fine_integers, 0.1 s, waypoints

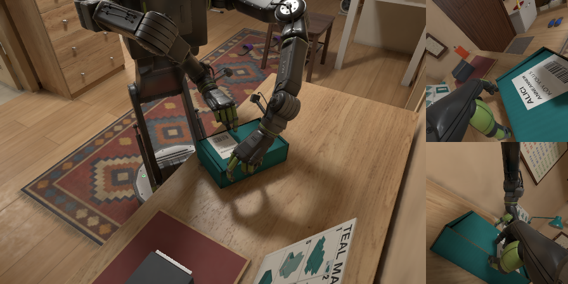R 410 98 87, 50 7 -87, 86 10 50, 17, tips 15 24 124, 15 69 126, 7 43 74, -10 40 66, -22 39 59. L 581 60 69, -1 0 -100, -14 99 0, 85, tips 15 3 124, 24 -97 126, 6 -97 125, -10 -40 66, -21 -39 60. Base. Camera 1145 -261 752, -69 27 -67, 39 92 -3
41007,9783,8693,18290,20486,5584,1671,1487,2427,12433,1485,6895,12556,670,4302,7393,-992,4032,6579,-2169,3931,5938,58103,6048,6854,2266,-31275,53,8479,1473,290,12419,2372,-9684,12576,616,-9695,12511,-1023,-4019,6581,-2129,-3903,5964,0,0,0

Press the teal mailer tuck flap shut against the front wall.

41335,9661,8680,18316,20473,5585,1662,1471,2425,12433,1443,6886,12523,660,4379,7341,-967,4024,6559,-2144,3893,5850,58189,5966,6901,2169,-31302,95,8542,1433,379,12446,2456,-9664,12584,528,-9765,12509,-1027,-4012,6576,-2179,-3918,5914,-8,-1,-3
